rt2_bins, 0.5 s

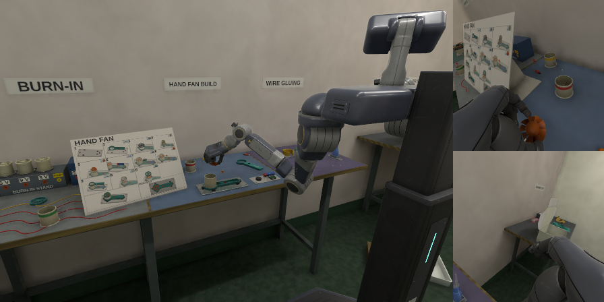R 355 -492 333, 50 -14 -85, 26 -91 31, 96, tips 15 -12 123, 21 106 124, 4 106 125, -13 107 122, -28 104 102. L 577 357 109, 40 -7 -91, -38 -92 -10, 27, tips 15 -16 124, 15 -72 125, 7 -45 65, -10 -42 58, -22 -41 52. Base. Camera -427 741 533, 86 -39 -32, -41 -91 1

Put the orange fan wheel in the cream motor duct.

0 128 128 128 128 128 128 0 128 128 128 128 128 128 128 128 128 128 128 128 128 128 128 81 157 115 107 128 131 223 128 128 128 128 128 128 128 128 128 128 128 128 128 128 128 128 128 128
